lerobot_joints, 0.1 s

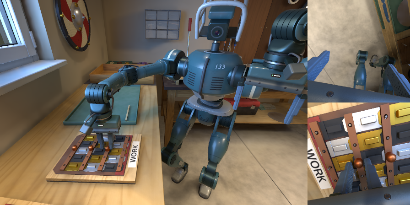R joints 87 18 -77 49 -100 97 -5, 618 -177 53, 0 1 -100, 57 -82 -1, 23. L joints 143 47 -120 99 -55 96 -135, 415 243 251, 0 0 -100, 0 -100 0, 110. Torso joints 244. Base. Camera 874 202 455, -74 -50 -46, -57 82 2
{"right_j1.pos": 86.9, "right_j2.pos": 18.5, "right_j3.pos": -77.1, "right_j4.pos": 49.2, "right_j5.pos": -99.7, "right_j6.pos": 96.9, "right_j7.pos": -4.7, "right_grip.pos": 21, "left_j1.pos": 142.9, "left_j2.pos": 46.6, "left_j3.pos": -119.7, "left_j4.pos": 99.2, "left_j5.pos": -54.7, "left_j6.pos": 96.5, "left_j7.pos": -134.7, "left_grip.pos": 100, "t1.pos": 243.9, "forward.pos": 0.0, "left.pos": 0.0, "turn_left.pos": 0.0}

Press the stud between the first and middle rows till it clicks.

{"right_j1.pos": 86.2, "right_j2.pos": 18.5, "right_j3.pos": -77.3, "right_j4.pos": 49.3, "right_j5.pos": -99.9, "right_j6.pos": 96.2, "right_j7.pos": -4.7, "right_grip.pos": 21, "left_j1.pos": 142.9, "left_j2.pos": 46.6, "left_j3.pos": -119.7, "left_j4.pos": 99.2, "left_j5.pos": -54.7, "left_j6.pos": 96.4, "left_j7.pos": -134.7, "left_grip.pos": 100, "t1.pos": 243.9, "forward.pos": 0.0, "left.pos": 0.0, "turn_left.pos": 0.0}
